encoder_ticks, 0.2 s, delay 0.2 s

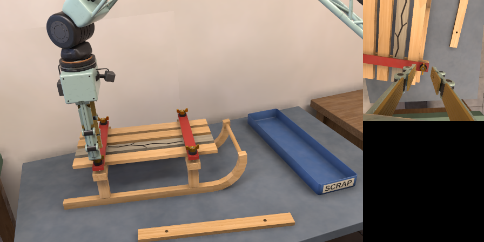R joints -31 46 86 0 49 151, 782 451 220, 0 0 -100, -87 50 0, 48. Torso joints 146. Base. Camera -97 773 764, 72 -51 -47, -61 -79 -5
1695,2567,3025,2047,2601,3768,48,146,0,0,2048

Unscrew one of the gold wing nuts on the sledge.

1696,2583,3037,2047,2570,3773,48,146,0,0,2048
